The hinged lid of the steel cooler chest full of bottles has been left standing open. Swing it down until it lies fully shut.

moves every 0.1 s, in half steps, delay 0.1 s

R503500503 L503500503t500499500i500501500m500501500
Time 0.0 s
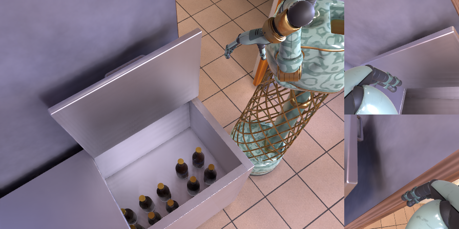C562 R537664459500600500402500521081t513490603i518589604m503590605e589657484 L543664384500600500598500479080t513510603i518411604m503411605e579655415

L490500509498504499500t500491501i500509501m500509500
L471502517496510501500t500489501i500513501m500512500
L450506529493516502500t500486501i500513501m500512500
R503502503 L436508539491520501500t500488500i500512500m500512500
L426512549491522501500t500488500i500511500m500512500
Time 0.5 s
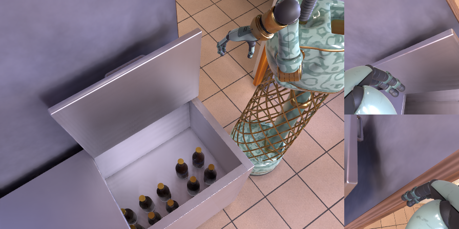C562 R537664459500600500402500521081t513490603i518589604m503590605e589657484 L533665389500600495595498468057t513495605i518427606m504425605e574656416

L422516556491524501500t500488500i500510500m500512500
L421518558492524504500t500498500i500500499m500501500
L422520560492522506500t501488498i500507499m500503499
L426524561491520508500t500498500i500504500m500505500
L427524564489520507500t500497500m500505500
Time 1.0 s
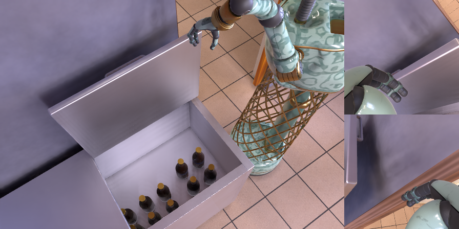C562 R536664459500600500402500521081t513490603i518589604m503590605e589657484 L510671405496599487586497449033t513482604i518438605m504435605e565661419

L429526566489520509500t500499500i500501500m500501500
L428528568490520511500t501482496i500511498m500504499
L430530569488518515500t499500500i500501500m500501500
L434532568488516517500t500491498i500507499m500505499
L437536567488516517500t499508502i500495501m500500501
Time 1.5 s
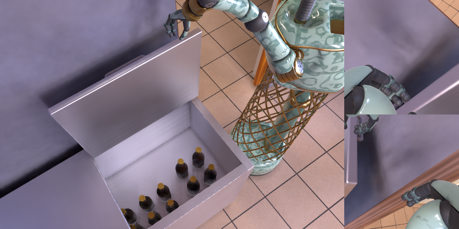C562 R536664459500600500402500521081t513490603i518589604m503590605e589657484 L490678422483596477576498436022t513476603i518443605m504440605e556668421

L441544562487516514500
L450550548483512511500
L461556533483510507500m500499500
L475552517484506503500i500499500
L487544502484504499500
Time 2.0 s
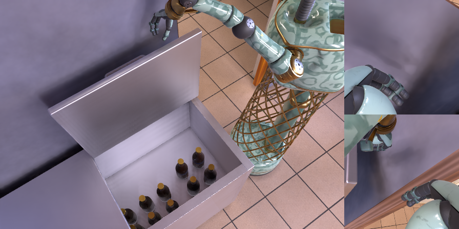C562 R536664459500600500402500521081t513490603i518589604m503590605e589657484 L475692433474590466570493428030t512482605i518439605m504439605e548677423

L496536488484504497500
L501528477486502497500
L508522471486502497500
L512516466485504495500
L513510462485502495500
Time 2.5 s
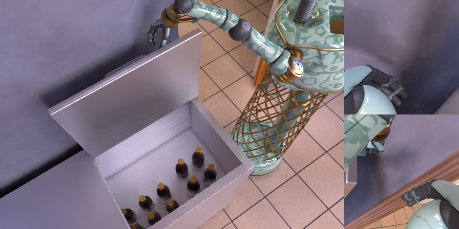C562 R537664460500600500402500521081t513490603i518589604m503590605e590657484 L474698427476586454567480428029t513481605i518439605m504439605e546680424

L516508455487502494500t500502500
L517506451487502494500t500503500
L517504449489502494500t500504500
L519502451491502495500t499506500
L519502458493502496500
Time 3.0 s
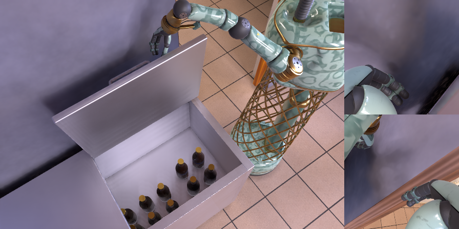C562 R536664460500600500402500521081t513490603i518589604m503590605e590657483 L476699417480581445564468430027t514478604i518439605m504439605e547679424

L516502472497502497500t498508500
hold
L508502494t498509501
hold
Lt498509501
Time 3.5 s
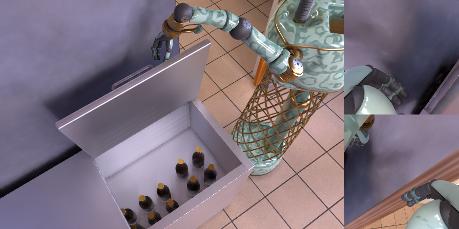C562 R536664460500600500402500521081t513490603i518589604m503590605e590657484 L477699414480581444563466430030t513481604i518439605m504439605e547679424

R505502498 L499500496496504505500
L487496494492510510500
L474496489488516515500
L463498485485520518500t499503500
L460508480484520516500t500499500
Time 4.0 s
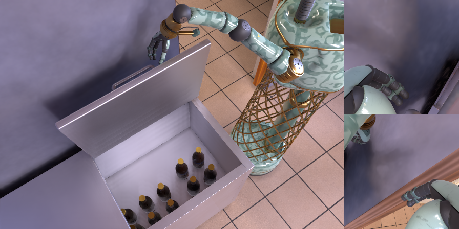C562 R537664459500600500402500521081t513490603i518589604m503590605e590657484 L471697412467573440558466426037t512488605i518439605m504439605e545680421

L464518477483518511500t501495500
L470522477487516508500t501494500
L480524478490512505500t501498500i500501500m500501500
L492522480490508503500t501494500i500505500m500505500
L498518482493506502500t500494500
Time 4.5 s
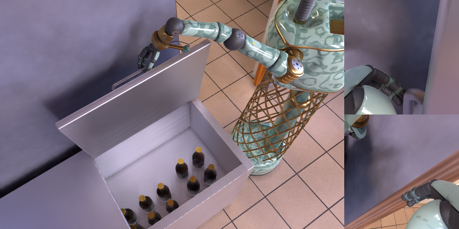C562 R536664459500600500402500521081t513490603i518589604m503590605e590657484 L461703405455563437551461423030t513483605i518440605m504440605e542684418

L503512491i500505500m500505500
L506506496t500494500i500506500m500505500
Lt500495500i500505500m500505500
Lt500495500i500506500m500505500
Lt500494500i500506500
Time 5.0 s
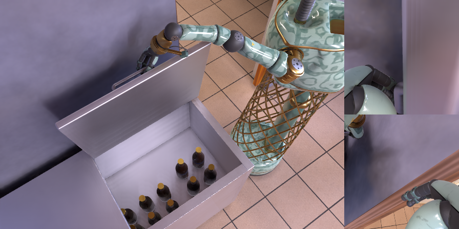C562 R537664459500600500402500521081t513490603i518589604m503590605e590657484 L460704403453563437550460423014t513475605i518449606m504447606e541684417

Lt500494500i500506500m500500499
Lt500494500i500506500
Lt500494500i500506500
Lt500494499
Lt500494498i499506498m500502500
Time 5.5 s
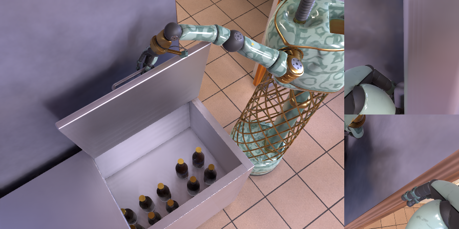C562 R536664459500600500402500521081t513490603i518589604m503590605e590657484 L460704404454563437550460423005t513468605i518453607m504447605e541684417

Lt501485493i498514494m500505498
L518500489t503475488i498519491m500508497
L531502472500500500500t503474487i498520490m500507497
L544504452503500499500
R511500499 L554508436505500498500t503479489m500507497
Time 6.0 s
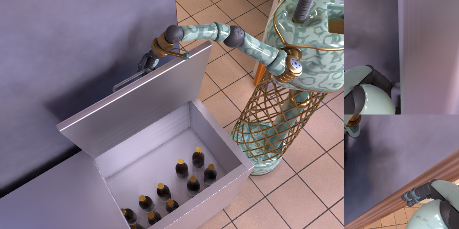C562 R536664460500600500402500521081t513490603i518589604m503590605e590657484 L463706399454563438549460423000t512461602i518458605m503450604e544682422

L564514423505500498500t504482491m501508496
L569520416506500500500
L569526416508498501500i497517491
L568530420508498501500
L564536425508500503500
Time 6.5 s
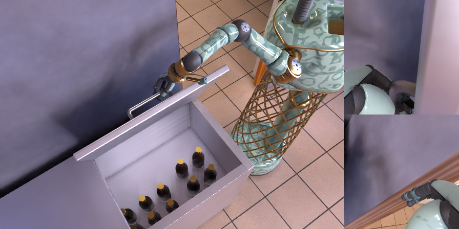C562 R536664458500600500402500521081t513490603i518589604m503590605e590657484 L478714376455568442550465421000t512461602i518458605m505452604e547676420

L561540428508500503500i497518491
L561544428509498503500
L560550430509498505500
L559556433509500505500
L556560435509500505500
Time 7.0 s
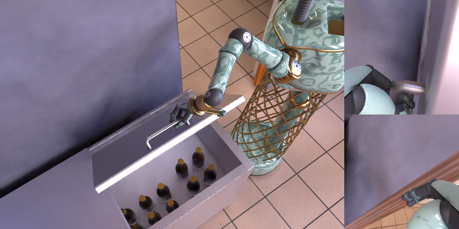C562 R536663459500600500402500521081t513490603i518589604m503590605e591657485 L491729355452571448552474418000t512461602i519458605m504452603e546674406

L555566438509500505500t505483491
L552570442509498505500i497519490
L549574445508498507500
L547576450508498507500
L543582454506498506500t505483492
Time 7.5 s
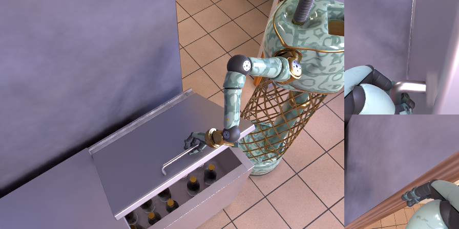C562 R536663459500600500402500521081t513490603i518589604m503590605e591656485 L502750339449572453554484417000t512461602i518458605m505452603e544683384

L540584457504498508500
L538588462504496508500
L535592466504496506500
L531590471502496505500m499506497
L527588477501494504500
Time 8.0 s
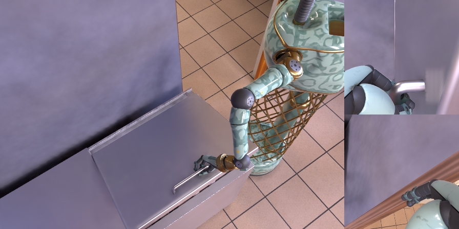C562 R536663459500600500402500521081t513490603i518589604m503590605e590657485 L509776328446570454557491418000t512461602i518458605m504452603e547702366

L523580482498492506500t506483491
L519570488498492506500
L516560491496494505500
L513548494497494503500t507484492m501507497
L511536498
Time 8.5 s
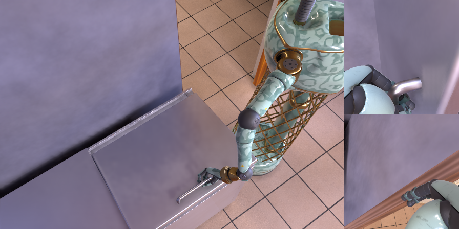C562 R536663459500600500402500521081t513490603i518589604m503590605e590657485 L512796323446567449563492422000t511460602i518459605m503452604e553720360

L509526499499496502500t508484492
L508518501m500507496
L508510501500498500500
L508506503
L508504503500498500500
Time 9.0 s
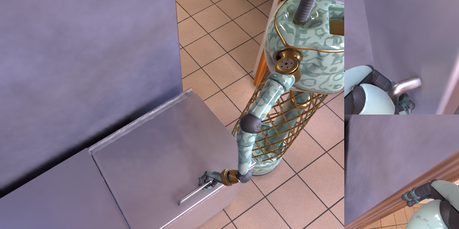C562 R536664459500600500402500521081t513490603i518589604m503590605e590657485 L513802323447567448564491424000t511460602i518459605m504453604e556727361

L508504503
L508504503
R509504505 L508504503
L508504503t509484493m500508496
L508500503
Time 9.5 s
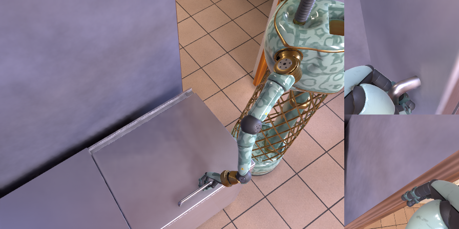C562 R536664459500600500402500521081t513490603i518589604m503590605e590657485 L513805322447567447565491424000t511460602i518459605m504453603e557731361

L505496504i498518490m500507496
Lt509484492i497519490
L505496504500500500500
hold
Li497517491
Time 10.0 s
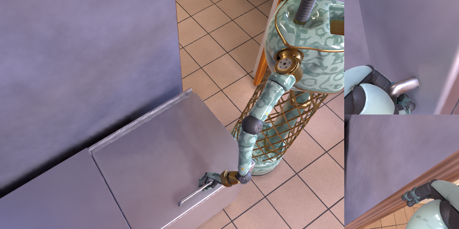C562 R536664459500600500402500521081t513490603i518589604m503590605e590657485 L513806322448567447565491424000t511460602i518460605m503454603e557732362

Lt505492497i498508496m500503499
L507492504t500501500i500499500m500499500
Lt500501500i501499500m500498500
L507492504t501502500i501499500m500497500
L506490508t501503500i500498499m500497499
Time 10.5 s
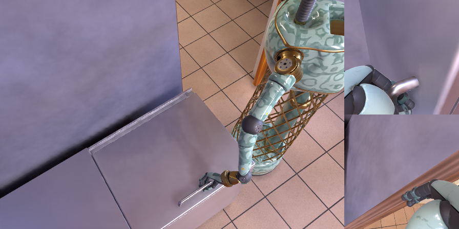C562 R537664459500600500402500521081t513490603i518589604m503590605e590657485 L513805322448567447565491424000t510462603i518456606m503451604e557731362

L507490511t501511501i501489499m500491500
L507488511t502521502i501480500m500482501
L507488511t502528501i500474500m501474500
R505504504 L509488510t501530501i499472501m501470500
L511486510t501529499i499474499m500477500
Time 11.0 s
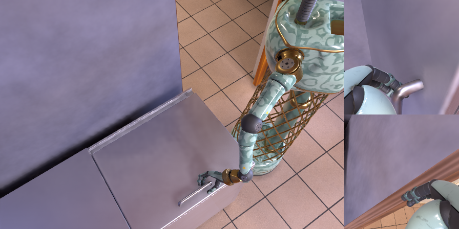C562 R537664459500600500402500521081t513490603i518589604m503590605e590657485 L515803324447567447565491424050t512489605i519429606m504423605e555728361

L513482513t501521498i499482498
L518476517m500496500
L524464521
L531454527t500502500
L536444531i500499500
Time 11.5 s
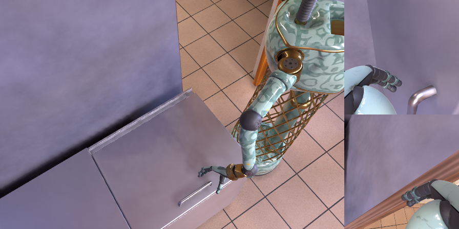C562 R536664459500600500402500521081t513490603i518589604m503590605e589657485 L520796328448567447565491424080t513510603i518411604m504410605e553716360

L538438532
L535438527
L531442521
L524454517
L517468512
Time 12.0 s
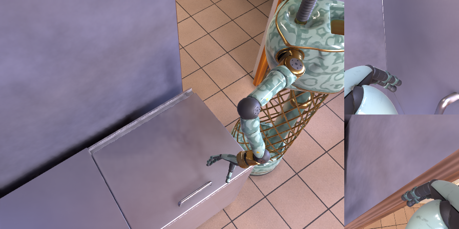C562 R537664459500600500402500521081t513490603i518589604m503590605e589657484 L528780334448567447565491424080t513510603i518411604m504410605e549703364

L512482508
hold
hold
hold
hold
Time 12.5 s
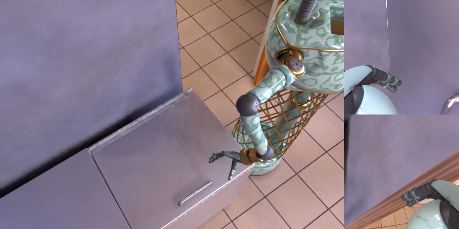C562 R537664459500600500402500521081t513490603i518589604m503590605e589657484 L529778335447567447565491424080t513510603i518411604m504410605e549701365

L503498503
L505498504
hold
L503498503
hold
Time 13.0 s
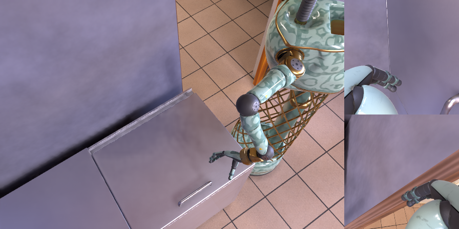C562 R537664459500600500402500521081t513490603i518589604m503590605e589657485 L530778335447567447565491424080t513510603i518411604m504410605e549701365

hold
hold
hold
hold
hold
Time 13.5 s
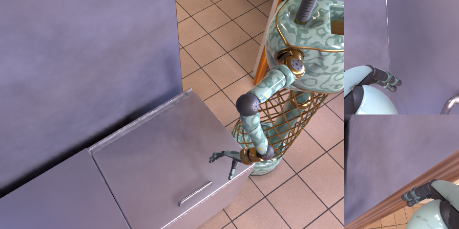C562 R537664459500600500402500521081t513490603i518589604m503590605e589657485 L529778335447567447565491424080t513510603i518411604m504410605e548701365

hold
hold
hold
hold
hold
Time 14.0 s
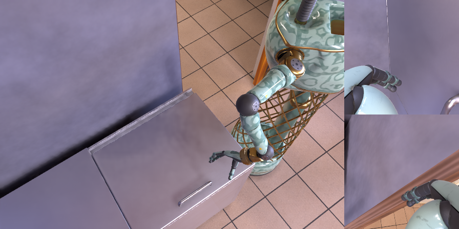C562 R537664459500600500402500521081t513490603i518589604m503590605e589657485 L529778335447567447565491424080t513510603i518411604m504410605e548701365

hold
hold
hold
hold
hold
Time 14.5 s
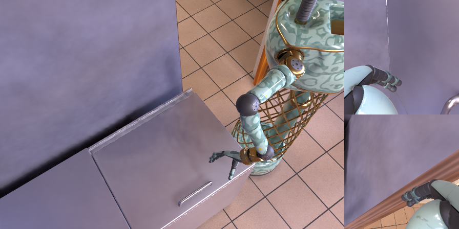C562 R537664459500600500402500521081t513490603i518589604m503590605e589657485 L529778335447567447565491424080t513510603i518411604m504410605e548701365

done
